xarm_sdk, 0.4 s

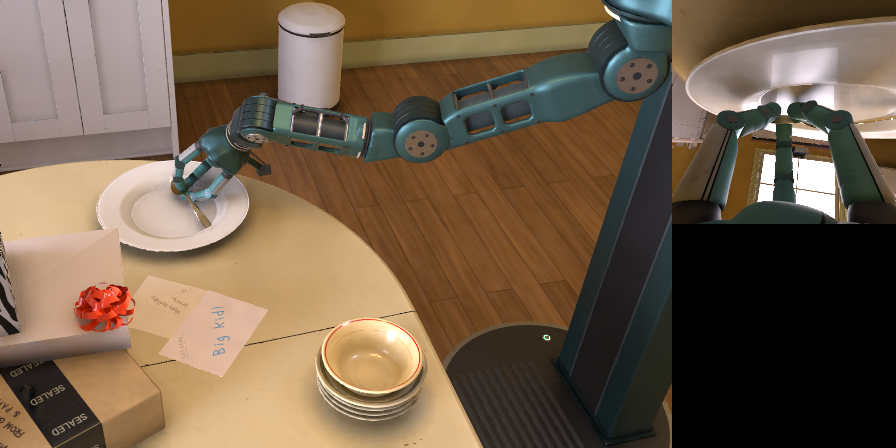R 753 -255 777, 67 -14 -73, 44 87 24, 4, tips 0 -13 154, 12 7 152, -5 3 147. Camera 869 1002 1692, -24 -74 -62, -96 27 5
arm.set_servo_cartesian([753.2, -254.8, 777.4, 162.2, 39.6, 141.7])
arm.set_gripper_position(25)
arm.move_thumb(0.0, -12.6, 153.7)
arm.move_index(11.5, 6.7, 152.5)
arm.move_middle(-4.8, 2.8, 147.2)

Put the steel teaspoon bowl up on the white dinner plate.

arm.set_servo_cartesian([753.3, -254.8, 777.8, 162.2, 39.6, 141.7])
arm.set_gripper_position(69)
arm.move_thumb(0.0, -11.8, 151.4)
arm.move_index(9.4, 5.2, 152.7)
arm.move_middle(-17.8, 10.3, 149.8)
